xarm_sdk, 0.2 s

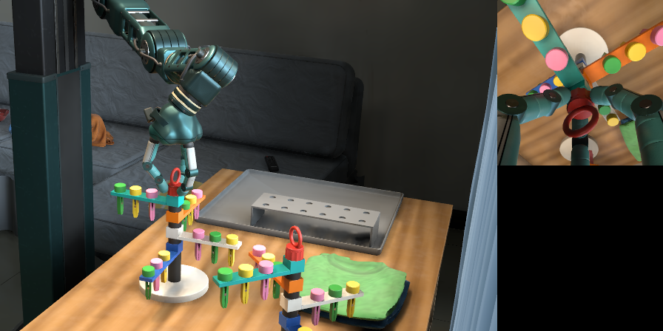R 444 -451 219, 0 0 -100, 88 48 0, 25, tips 0 -20 152, 18 10 152, -18 10 152. Base. Camera 965 -1640 702, -28 90 -32, 95 31 5
arm.set_servo_cartesian([443.9, -450.9, 218.8, -179.9, -0.1, 118.6])
arm.set_gripper_position(143)
arm.move_thumb(0.0, -20.3, 152.1)
arm.move_index(18.1, 10.5, 152.3)
arm.move_middle(-18.2, 10.5, 151.8)
base.move(0.0, 0.0, 0.0)

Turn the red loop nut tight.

arm.set_servo_cartesian([444.9, -451.4, 217.6, -180.0, 0.0, 118.3])
arm.set_gripper_position(153)
arm.move_thumb(0.0, -22.3, 152.1)
arm.move_index(19.1, 10.5, 152.3)
arm.move_middle(-19.2, 11.5, 151.8)
